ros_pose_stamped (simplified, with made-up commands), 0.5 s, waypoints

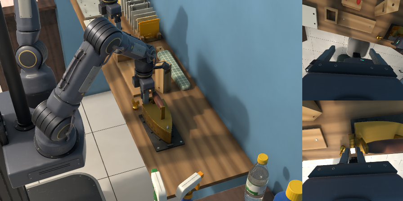R 439 -59 910, 0 0 -100, -5 -100 0, 23. L 400 200 1103, 0 0 -100, 11 -99 0, 110. Base. Camera -12 -1250 2018, 28 70 -66, 93 -38 -1
right_pose: {position: {x: 0.4388, y: -0.0587, z: 0.9104}, orientation: {x: 1.000, y: -0.023, z: -0.001, w: 0.002}}
right_gripper: {position: 0.0231}
left_pose: {position: {x: 0.4004, y: 0.2004, z: 1.1032}, orientation: {x: 0.998, y: 0.057, z: -0.001, w: 0.001}}
left_gripper: {position: 0.1100}
base: {forward: 0.0000, left: 0.0000, turn_left: 0.000}

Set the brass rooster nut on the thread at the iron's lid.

right_pose: {position: {x: 0.4370, y: -0.0560, z: 0.9285}, orientation: {x: 0.999, y: -0.041, z: -0.001, w: 0.002}}
right_gripper: {position: 0.0258}
left_pose: {position: {x: 0.4005, y: 0.2003, z: 1.1032}, orientation: {x: 0.998, y: 0.057, z: -0.002, w: 0.001}}
base: {forward: -0.0002, left: -0.0002, turn_left: 0.000}
